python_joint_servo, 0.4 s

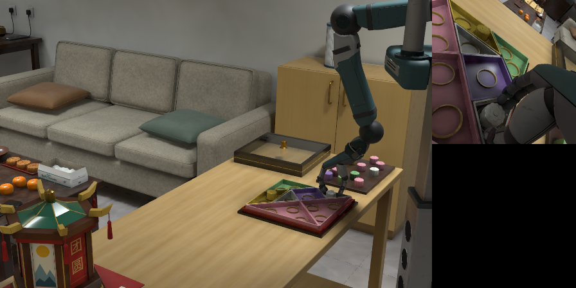R joints -68 91 113 -57 13, 167 317 44, -15 0 -99, 54 84 -8, 41, tips 15 19 124, 21 74 125, 4 75 125. Torso joints 917. Base. Camera -1663 601 834, 94 5 -33, 6 -100 1
arm.servo_j([-1.180, 1.588, 1.964, -0.988, 0.230])
arm.gripper.move(0.041)
arm.move_thumb(0.015, 0.019, 0.124)
arm.move_index(0.021, 0.074, 0.125)
arm.move_middle(0.004, 0.075, 0.125)
torso.move(0.917)
base.move(0.000, 0.000, 0.000)

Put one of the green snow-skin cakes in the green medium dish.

arm.servo_j([-1.211, 1.561, 2.047, -1.044, 0.230])
arm.gripper.move(0.039)
arm.move_thumb(0.015, 0.020, 0.124)
arm.move_middle(0.004, 0.074, 0.125)
